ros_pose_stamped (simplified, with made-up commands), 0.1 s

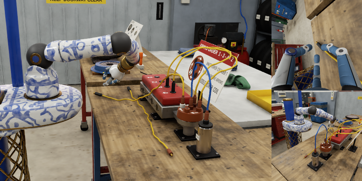R 387 359 912, -46 60 -65, 39 -52 -76, 30, tips 0 -23 147, 20 11 147, -20 12 147. Base. Camera 150 -1378 1437, 22 92 -31, 97 -22 2
pose: {position: {x: 0.3874, y: 0.3590, z: 0.9117}, orientation: {x: -0.862, y: -0.288, z: 0.138, w: 0.394}}
gripper: {position: 0.0299}
thumb: {thumb_x: 0.0000, thumb_y: -0.0230, thumb_z: 0.1471}
index: {index_x: 0.0201, index_y: 0.0113, index_z: 0.1465}
middle: {middle_x: -0.0196, middle_y: 0.0117, middle_z: 0.1466}
base: {forward: 0.0000, left: 0.0000, turn_left: 0.000}

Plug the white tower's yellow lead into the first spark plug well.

pose: {position: {x: 0.3872, y: 0.3628, z: 0.8845}, orientation: {x: -0.862, y: -0.283, z: 0.136, w: 0.399}}
thumb: {thumb_x: 0.0000, thumb_y: -0.0234, thumb_z: 0.1472}
index: {index_x: 0.0200, index_y: 0.0112, index_z: 0.1465}
middle: {middle_x: -0.0195, middle_y: 0.0118, middle_z: 0.1467}
base: {forward: -0.0001, left: 0.0000, turn_left: 0.000}
